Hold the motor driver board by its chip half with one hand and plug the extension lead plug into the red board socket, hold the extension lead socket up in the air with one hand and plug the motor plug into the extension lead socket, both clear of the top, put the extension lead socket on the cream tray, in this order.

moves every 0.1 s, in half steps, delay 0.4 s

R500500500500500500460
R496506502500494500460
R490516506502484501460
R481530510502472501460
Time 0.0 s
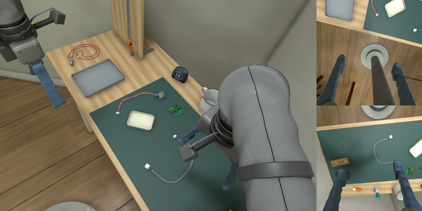C554 R537620297500600500435500576124e534571216 L433612341500600500566500425124e359537378

R474540513503462502460
R468546516503454502460
R465552517503450502460
R465552517503448502460
R465554517503448502474
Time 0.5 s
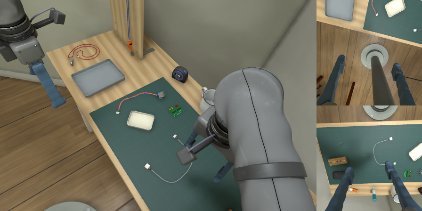C554 R535622298500600501428499570084e534573216 L433612341500600500566500425124e359537378

R465552517503448502500
R464552518503448502500
R464552518503450502500
R465552517505450503500
R465554517506450501500e489552510
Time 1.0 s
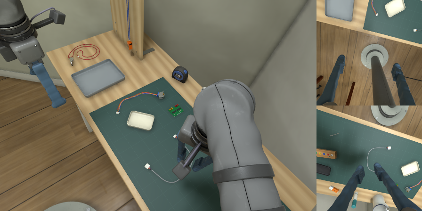C554 R529632301498600502410497543026e534580217 L433612341500600500566500425124e359537378

R464554518506448501500e488554512
R464554518506448501500
R465552517506448501500
R465552517506448501500
R465552517506448501500
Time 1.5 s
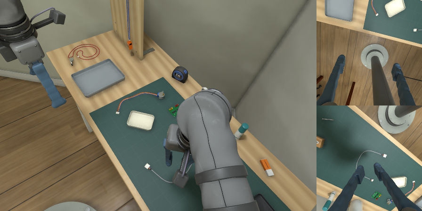C554 R521643305495600504400495507026e532590220 L433612341500600500566500425124e359537378

R467554518505450499500
R465554517507450500500
R464554518507450500500
R465552517507448500500
R464552518507448500500
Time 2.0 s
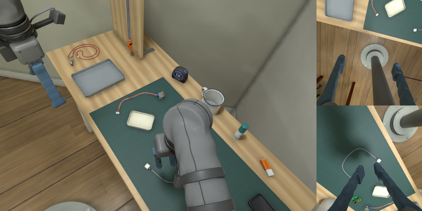C554 R515652308493600505403494476026e530598222 L433612341500600500566500425124e359537378

R464552518507448500500e477552512
R465552517507450500500
R465554517508450498500
R470546515508456498500
R474536513505464499500
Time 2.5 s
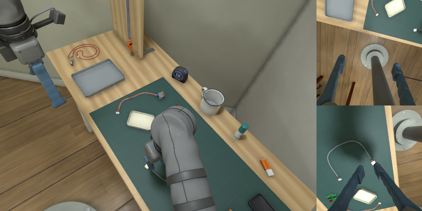C554 R508663311491599507418496442026e526608225 L433612341500600500566500425124e359537378

R483524509504476500500
hold
hold
hold
hold
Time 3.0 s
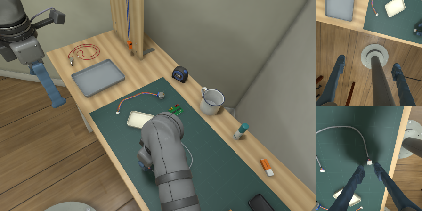C554 R503671314489599508436500423026e523615226 L433612341500600500566500425124e359537378

R500502500
R501510498
R501522498
R501530498
R501536498
R499534497500502500500
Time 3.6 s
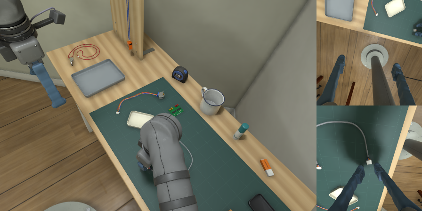C554 R502672314489599509439500421026e522616227 L433612341500600500566500425124e359537378

R501530498
R500520500
R500514500
hold
hold
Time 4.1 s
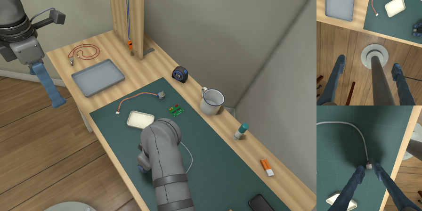C554 R502678314489599509439500421026e520619226 L433612341500600500566500425124e359537378

hold
R500504500500500500490
R500504500500500500490
R500504500500500500490
hold
R500504500500500500490
R500504500500500500493
hold
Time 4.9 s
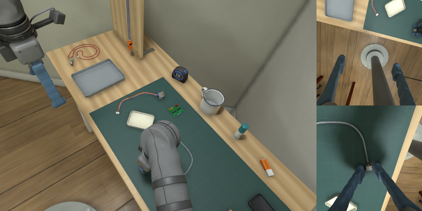C554 R502679314489599509439500421023e520620226 L433612341500600500566500425124e359537378

hold
R500502500500500500495
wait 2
R500474500 L500500500500500500460
R501444503500502500500 L500500500500500500460
R505412512498514499500 L500500500500500500460
R507396523497528498500e525444533
R511396532494540499500 L500500500500500500460
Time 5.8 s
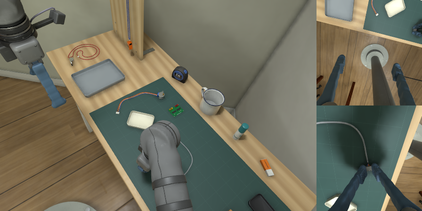C554 R502679314489599509438500421014e520620226 L433612341500600500566500425124e359537378

R512400539494548499500 L502502501500500500460
R514406543496552500500 L511506502500506493460
R514410543496552500500 L522514501497512485460
R514414543496552500500 L537522501495518476460
R514414543497552498500 L546528501492522470460
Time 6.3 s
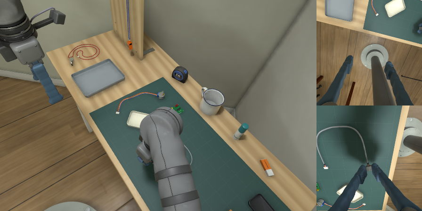C554 R503663317491599509428500431014e525610231 L433612341500600500566500425084e359537378

R516416544497554498500 L552532502492526465481
R514416543497554498500 L556534503492528463500
R514416543498552499500 L556534503494528462500
R515418541499552497500e499434546 L556534503494528462500
R514420543499552497500 L556534503497526461500
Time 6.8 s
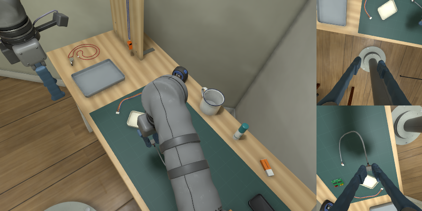C554 R506647326495600508409499459014e527596241 L439615342511599497558491419044e356543380

R516422544499554497500 L556532503497526461500
R514424543499554497500 L556532503498526460500
R514424543501554498500 L556532503498526460500
R514426543501552498500 L556532503501524459500
R516428544502552497500 L556532503501524459500
